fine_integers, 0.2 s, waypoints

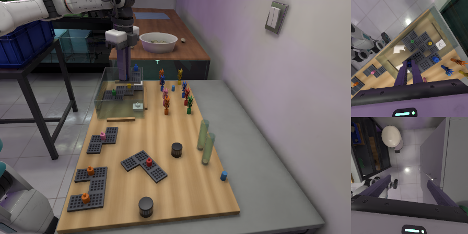R 460 -420 233, 0 0 -100, 0 -100 0, 128. L 316 485 148, -7 1 -100, 31 95 -1, 15. Base. Camera 542 -206 486, -3 81 -59, 100 8 6
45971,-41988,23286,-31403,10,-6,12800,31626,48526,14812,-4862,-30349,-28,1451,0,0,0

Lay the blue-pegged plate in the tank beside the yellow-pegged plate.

46013,-41990,23264,-31412,9,-4,12800,31520,48672,10567,-4787,-30322,-46,0,-24,-1,1
